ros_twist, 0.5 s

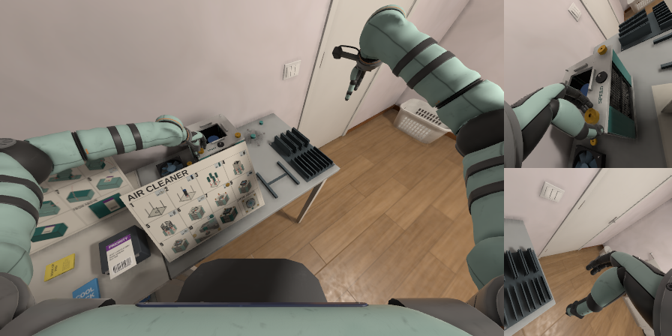R 620 -322 406, -4 0 -100, 84 -54 -3, 69, tips 12 -2 104, 18 80 105, 3 80 105. L 560 206 189, -1 0 -100, -97 25 2, 34, tips 13 -16 105, 18 -63 105, 3 -62 105. Base. Head 0 52. Camera 78 -1 705, 61 0 -79, 0 -100 0

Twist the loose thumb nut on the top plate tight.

right_twist: {linear: {x: 0.000, y: 0.000, z: 0.000}, angular: {x: 0.00, y: 0.00, z: 0.00}}
right_gripper: {position: 0.069}
right_thumb: {thumb_x: 0.000, thumb_y: 0.000, thumb_z: 0.000}
right_index: {index_x: 0.000, index_y: 0.000, index_z: 0.000}
right_middle: {middle_x: 0.000, middle_y: 0.000, middle_z: 0.000}
left_twist: {linear: {x: 0.000, y: 0.002, z: 0.000}, angular: {x: -0.01, y: -0.01, z: 1.83}}
left_gripper: {position: 0.034}
left_thumb: {thumb_x: 0.000, thumb_y: 0.000, thumb_z: 0.000}
left_index: {index_x: 0.000, index_y: 0.000, index_z: 0.000}
left_middle: {middle_x: 0.000, middle_y: 0.000, middle_z: 0.000}
cmd_vel: {linear: {x: 0.000, y: 0.000}, angular: {z: 0.000}}
head: {pan: 0.00, tilt: 0.00}
